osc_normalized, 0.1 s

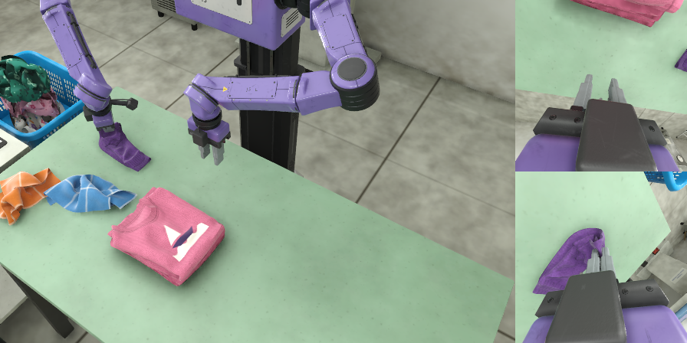R 417 -223 855, -23 -28 -93, -60 -71 36, 6. L 391 145 922, 0 0 -100, 0 -100 0, 32. Base. Camera 1020 705 1835, -54 -36 -76, -55 84 0

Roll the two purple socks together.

[0.001, 0.004, -0.002, -0.011, 0.003, 0.005, 0.88, 0.000, 0.000, 0.000, 0.000, 0.000, 0.000, 0.31, 0.000, 0.000, 0.000]
